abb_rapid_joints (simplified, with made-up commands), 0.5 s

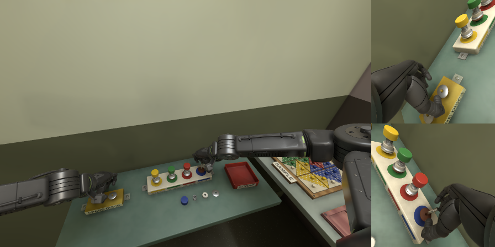R joints 95 58 -115 113 55 -42 50, 519 -200 816, -1 0 -100, 92 39 -1, 24, tips 14 14 90, 13 65 91, 5 36 62, -8 34 55, -17 33 50. L joints 103 51 -126 118 47 -41 66, 502 159 817, 0 0 -100, -92 40 0, 24, tips 13 -14 91, 13 -65 92, 5 -37 63, -8 -34 56, -18 -32 50. Torso joints 635. Base. Camera 139 -24 1323, 79 -22 -56, -27 -96 0
T_ROB_R: MoveAbsJ [94.9,58.1,-114.9,113.1,55.1,-41.6,49.7], v10, fine, tool0;
T_ROB_R: g_MoveTo 23.6;
T_ROB_R: Set_thumb [13.6,14.4,90.2];
T_ROB_R: Set_index [13.3,64.6,91.2];
T_ROB_R: Set_middle [5.3,36.5,62.4];
T_ROB_R: Set_ring [-7.9,33.8,55.4];
T_ROB_R: Set_little [-17.4,32.9,50.2];
T_ROB_L: MoveAbsJ [103.0,50.9,-125.6,117.6,47.5,-41.1,66.0], v10, fine, tool0;
T_ROB_L: g_MoveTo 23.5;
T_ROB_L: Set_thumb [13.1,-14.5,90.9];
T_ROB_L: Set_index [13.4,-64.5,91.7];
T_ROB_L: Set_middle [5.1,-36.6,62.8];
T_ROB_L: Set_ring [-8.5,-33.7,55.9];
T_ROB_L: Set_little [-18.1,-32.4,50.3];
Set_torso [634.5];
Set_base [0.0,0.0,0.0];

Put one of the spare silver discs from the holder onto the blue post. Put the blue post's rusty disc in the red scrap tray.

T_ROB_R: MoveAbsJ [93.4,56.9,-117.3,111.7,50.7,-38.9,53.1], v50, fine, tool0;
T_ROB_R: g_MoveTo 24.0;
T_ROB_R: Set_thumb [13.7,13.8,90.7];
T_ROB_R: Set_index [13.2,65.0,91.1];
T_ROB_R: Set_middle [5.3,36.5,62.5];
T_ROB_R: Set_little [-17.7,32.8,49.6];
T_ROB_L: MoveAbsJ [103.5,50.9,-125.6,117.8,48.0,-41.2,65.7], v10, fine, tool0;
T_ROB_L: g_MoveTo 23.1;
T_ROB_L: Set_thumb [13.0,-15.0,90.3];
T_ROB_L: Set_index [12.7,-64.0,91.8];
T_ROB_L: Set_middle [5.1,-36.6,62.9];
T_ROB_L: Set_ring [-8.5,-33.7,56.0];
T_ROB_L: Set_little [-17.9,-32.3,50.2];
Set_torso [632.0];
